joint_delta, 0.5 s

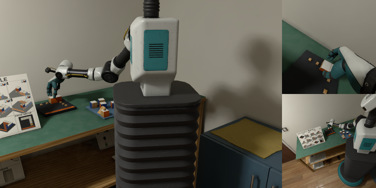R joints 25 36 61 16 -55 46, 526 -590 69, 16 13 -98, 59 -81 -1, 47, tips 15 16 124, 23 78 126, 6 77 125, -10 40 64, -22 39 59. Torso joints 453. Base. Camera 158 1110 639, -11 -94 -32, -99 11 1

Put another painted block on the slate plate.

R410612618786490202500t500500500i500500500m500500500r500500501l501500500 B500500500
